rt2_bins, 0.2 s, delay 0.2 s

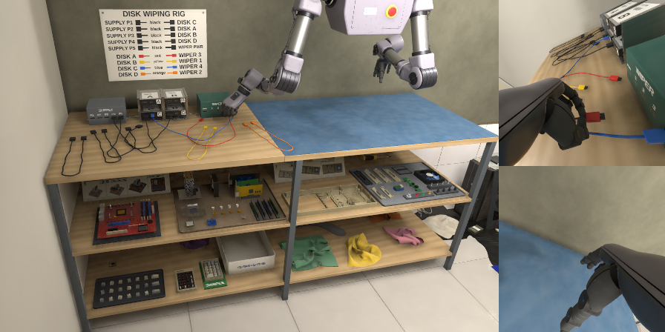R 321 -321 188, 0 0 -100, 94 -34 0, 96, tips 15 -12 123, 26 105 124, 5 106 125, -16 106 122, -40 102 103. L 267 494 41, 17 5 -98, 37 -93 2, 0, tips 16 -39 109, 21 -50 110, 5 -45 65, -12 -42 57, -28 -40 52. Base. Camera -1478 866 736, 85 -24 -47, -25 -97 3

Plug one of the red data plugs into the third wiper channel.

0 128 128 128 128 128 128 0 128 128 128 128 128 128 128 128 128 128 128 128 128 128 128 138 129 125 129 125 130 255 128 128 128 128 128 128 128 128 128 128 128 128 128 128 128 128 128 128
